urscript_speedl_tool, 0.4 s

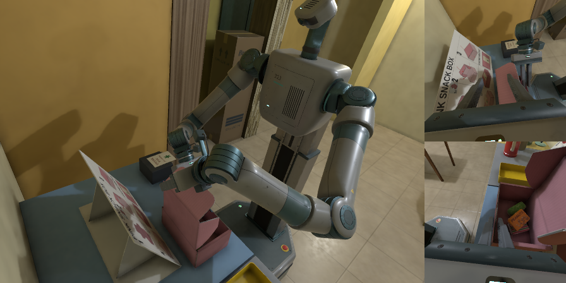R 54 710 656, 45 71 -54, -77 0 -64, 14. L -43 511 538, -43 74 52, 77 0 64, 70. Base. Camera 1595, 7 55 83, 99 -13 0

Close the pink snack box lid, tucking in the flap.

speedl(in_tool([-0.002, 0.003, -0.158, 0.00, 0.03, 0.01]), a=5) # right
rq_move(216) # right
speedl(in_tool([-0.039, 0.069, 0.044, 0.00, 0.00, 0.00]), a=5) # left
rq_move(116) # left
set_base([0.000, 0.000, 0.000])
